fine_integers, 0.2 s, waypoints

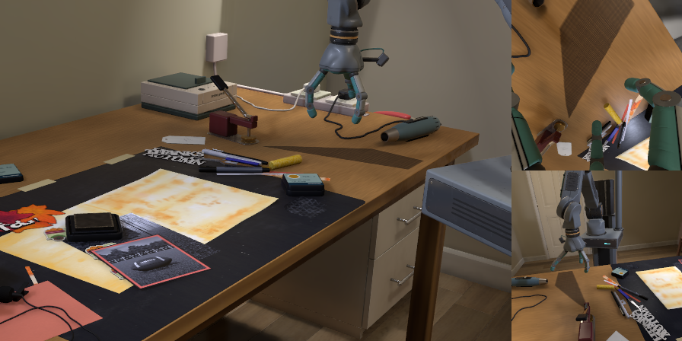R 585 69 107, -1 0 -100, -59 81 1, 130, tips 0 -111 126, 47 27 147, -47 27 147. Camera -719 1097 525, 80 -51 -32, -52 -85 5
58542,6895,10686,9780,-29786,-56,13024,0,-11130,12629,4670,2718,14652,-4669,2719,14652

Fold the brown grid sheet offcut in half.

62115,2890,8230,10198,-29689,47,13083,0,-11142,12615,4676,2669,14720,-4676,2670,14720
